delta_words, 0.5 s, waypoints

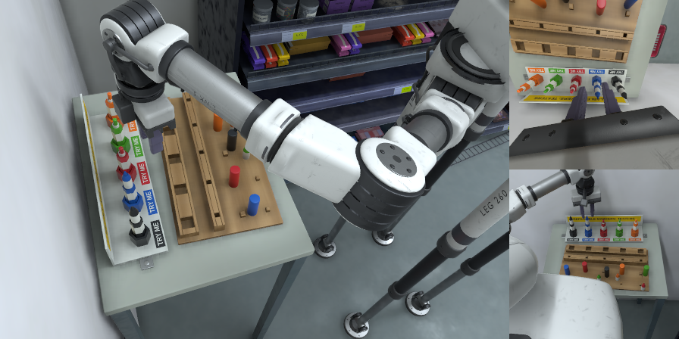R -118 577 447, 0 100 -1, 56 -1 -83, 28. Base. Camera 776, 9 82 56, 99 -11 0

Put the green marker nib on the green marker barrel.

R right 109 down 42 away 69 ccw 34 B500500500
